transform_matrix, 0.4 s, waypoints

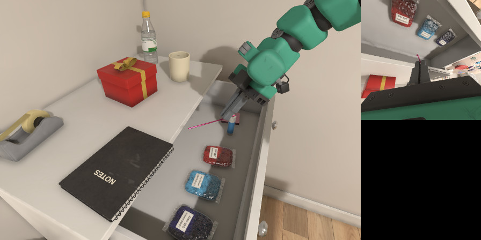R 569 -321 229, 44 38 -81, -71 71 -5, 2. Camera 504 104 536, 33 -71 -62, -91 -41 -2
matrix: -0.555 -0.706 0.440 0.569 -0.594 0.707 0.384 -0.321 -0.582 -0.048 -0.812 0.229; gripper: 0.002

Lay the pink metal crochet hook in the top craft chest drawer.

matrix: -0.531 -0.707 0.468 0.589 -0.617 0.701 0.358 -0.321 -0.581 -0.098 -0.808 0.142; gripper: 0.000
